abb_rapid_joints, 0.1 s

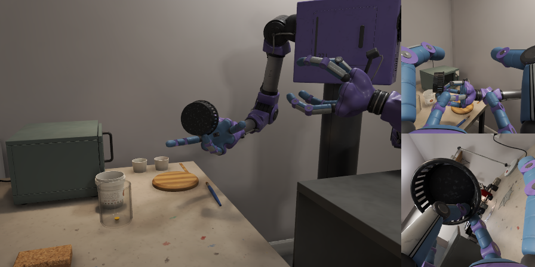R joints -18 13 109 -29 18 -129, 607 -260 224, 95 23 21, 12 35 -93, 0, tips 0 -8 178, 116 0 177, 0 8 178, -116 0 177. L joints 6 -3 107 135 -105 101, 480 -13 385, -3 -97 26, -70 21 69, 113, tips 0 66 179, 67 0 179, 0 -66 179, -66 0 179. Camera 1424 273 440, -81 -54 -21, -56 83 -1
T_ROB_R: MoveAbsJ [-18.4,13.3,108.6,-28.8,18.2,-128.8], vmax, fine, tool0;
T_ROB_R: g_MoveTo 0.0;
T_ROB_R: Set_thumb [0.0,-7.9,177.7];
T_ROB_R: Set_index [116.1,0.0,177.1];
T_ROB_R: Set_middle [-0.5,7.9,178.4];
T_ROB_R: Set_ring [-115.9,0.0,176.8];
T_ROB_L: MoveAbsJ [5.9,-2.6,107.4,135.1,-104.8,101.5], vmax, fine, tool0;
T_ROB_L: g_MoveTo 112.9;
T_ROB_L: Set_thumb [0.0,66.5,179.1];
T_ROB_L: Set_index [66.9,-0.4,179.1];
T_ROB_L: Set_middle [0.2,-66.0,178.7];
T_ROB_L: Set_ring [-66.3,-0.2,178.8];

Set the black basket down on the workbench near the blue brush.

T_ROB_R: MoveAbsJ [-18.1,10.1,110.5,-32.3,4.7,-122.2], vmax, fine, tool0;
T_ROB_R: Set_thumb [0.0,3.9,169.6];
T_ROB_R: Set_index [115.8,0.0,177.2];
T_ROB_R: Set_middle [-0.3,-11.5,166.0];
T_ROB_R: Set_ring [-115.7,0.0,176.9];
T_ROB_L: g_MoveTo 113.0;
T_ROB_L: Set_thumb [0.0,66.7,179.1];
T_ROB_L: Set_index [66.5,-0.3,179.0];
T_ROB_L: Set_middle [0.2,-66.3,178.1];
T_ROB_L: Set_ring [-66.9,0.0,178.8];
